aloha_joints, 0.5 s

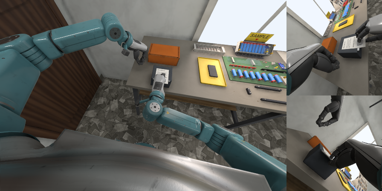R joints 42 10 -78 107 -47 -94 70, 502 -15 882, 68 -20 -70, 72 1 69, 6, tips 15 36 125, 21 58 126, 4 57 126. L joints 87 40 -80 96 74 -57 12, 570 116 935, 0 0 -100, -71 70 0, 0, tips 15 -41 124, 21 -51 126, 4 -50 125. Torso joints 266. Base. Camera 150 14 1304, 50 10 -86, 20 -98 0
[1.525, 0.695, -1.391, 1.673, 1.289, -0.997, 0.212, 0.00, 0.015, -0.041, 0.124, 0.021, -0.051, 0.126, 0.004, -0.050, 0.125, 0.736, 0.177, -1.359, 1.864, -0.826, -1.646, 1.218, 0.06, 0.015, 0.036, 0.125, 0.021, 0.058, 0.126, 0.004, 0.057, 0.126, 0.266, 0.000, 0.000, 0.000]

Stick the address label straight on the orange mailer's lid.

[1.526, 0.696, -1.390, 1.677, 1.288, -0.998, 0.214, 0.00, 0.015, -0.044, 0.123, 0.021, -0.047, 0.124, 0.005, -0.048, 0.125, 0.745, 0.174, -1.348, 1.919, -0.829, -1.677, 1.170, 0.00, 0.016, 0.043, 0.122, 0.021, 0.053, 0.124, 0.004, 0.052, 0.124, 0.266, 0.000, 0.000, 0.000]
